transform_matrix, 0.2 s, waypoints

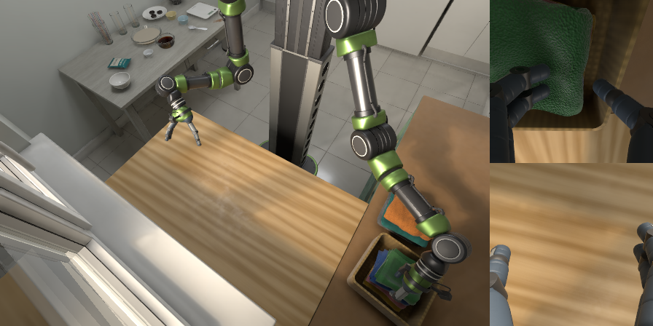R 449 -254 953, 50 17 -85, 33 -94 0, 126, tips 0 -75 146, 12 74 147, -12 74 147. L 503 700 919, 7 -1 -100, 99 -13 7, 45, tips 0 32 145, 12 -30 147, -12 -30 147. Base. Camera 820 407 1833, -40 -35 -85, -57 82 -7
right matrix: 0.802 0.332 0.497 0.449 0.283 -0.943 0.174 -0.254 0.526 0.001 -0.850 0.953; gripper: 0.126; thumb: 0.000 -0.075 0.146; index: 0.012 0.074 0.147; middle: -0.012 0.074 0.147
left matrix: 0.135 0.988 0.070 0.503 0.991 -0.135 -0.008 0.700 0.002 0.070 -0.998 0.919; gripper: 0.045; thumb: 0.000 0.032 0.145; index: 0.012 -0.030 0.147; middle: -0.012 -0.030 0.147
base: 0.000 0.000 0.000

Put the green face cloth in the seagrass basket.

right matrix: 0.802 0.332 0.497 0.449 0.282 -0.943 0.175 -0.254 0.527 0.000 -0.850 0.953; index: 0.012 0.073 0.147; middle: -0.012 0.073 0.147
left matrix: 0.135 0.988 0.070 0.507 0.991 -0.135 -0.008 0.700 0.002 0.070 -0.998 0.933; gripper: 0.052; thumb: 0.000 0.035 0.145; index: 0.012 -0.034 0.147; middle: -0.012 -0.034 0.147
